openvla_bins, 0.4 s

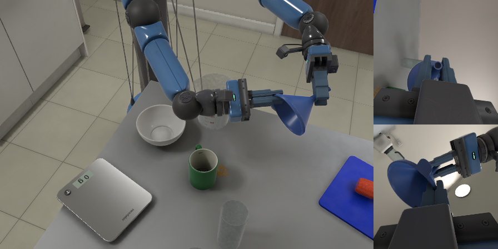R 223 -67 853, 99 -9 -7, -7 -95 29, 5. L 325 -65 841, -7 90 -44, -19 -44 -88, 19. Camera 1760, 0 -66 -75

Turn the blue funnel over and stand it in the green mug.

128 128 128 128 128 128 0 128 128 128 128 128 128 98
